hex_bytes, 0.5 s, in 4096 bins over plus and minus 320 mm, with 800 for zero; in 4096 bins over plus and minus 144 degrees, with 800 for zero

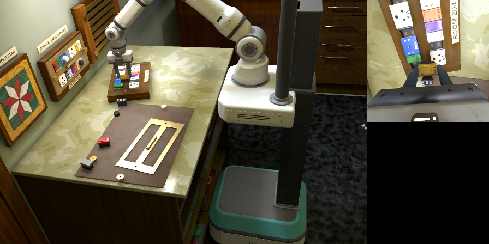R -364 825 1498, 0 100 0, 100 0 -5, 46. Base. Camera 940, -6 60 80, 100 9 0

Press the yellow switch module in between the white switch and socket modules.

B596E08188007FD7BFAC5800800800
